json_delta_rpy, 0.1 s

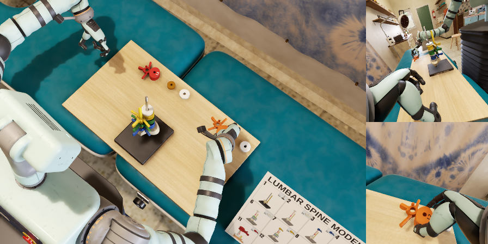R 565 -199 795, 14 41 -90, 95 -32 1, 25, tips 12 13 105, 13 64 105, 5 38 53. L 473 274 896, -42 -11 -90, -24 97 0, 30, tips 13 -10 91, 13 -69 91, 5 -36 63. Camera -39 -423 2339, 33 21 -92, 62 -78 4

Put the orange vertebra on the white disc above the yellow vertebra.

{"right": {"position": {"x": -3.5, "y": 5.0, "z": 22.5}, "rotation": {"roll": 0.2, "pitch": 0.1, "yaw": 4.9}, "grip": 0.12}, "left": {"grip": 0.38}}
